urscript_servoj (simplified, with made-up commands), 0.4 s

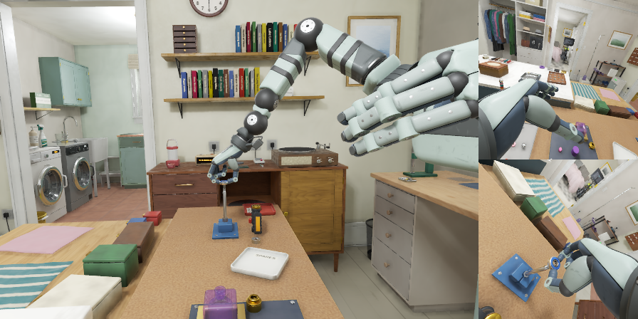R joints 143 35 -11 112 2 11 -30, 499 -386 143, 1 0 -100, 99 -13 1, 9, tips 14 23 90, 15 54 91, 5 37 56, -8 35 50. L joints 130 103 68 143 40 6 -8, 419 220 330, 29 -83 -48, -95 -30 -4, 81, tips 13 10 103, 18 -89 104, 3 -89 105, -11 -90 102. Torso joints 779. Base. Camera 593 450 338, -17 -98 -14, -99 17 -2
right: servoj([2.5007, 0.6130, -0.1945, 1.9513, 0.0324, 0.1982, -0.5237])
right: rq_move(225)
right: set_thumb([0.014, 0.023, 0.090])
right: set_index([0.015, 0.054, 0.091])
right: set_middle([0.005, 0.037, 0.056])
right: set_ring([-0.008, 0.035, 0.050])
left: servoj([2.2721, 1.7958, 1.1916, 2.5012, 0.6928, 0.1035, -0.1453])
left: rq_move(0)
left: set_thumb([0.013, 0.010, 0.103])
left: set_index([0.018, -0.089, 0.104])
left: set_middle([0.003, -0.089, 0.105])
left: set_ring([-0.011, -0.090, 0.102])
set_torso([0.779])
set_base([0.000, 0.000, 0.0000])

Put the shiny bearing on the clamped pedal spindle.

right: servoj([2.4925, 0.6160, -0.1939, 1.9422, 0.0290, 0.1958, -0.5269])
right: rq_move(235)
right: set_thumb([0.014, 0.025, 0.090])
right: set_index([0.016, 0.050, 0.090])
right: set_ring([-0.008, 0.035, 0.049])
left: servoj([2.2719, 1.7942, 1.1911, 2.5006, 0.6923, 0.1041, -0.1450])
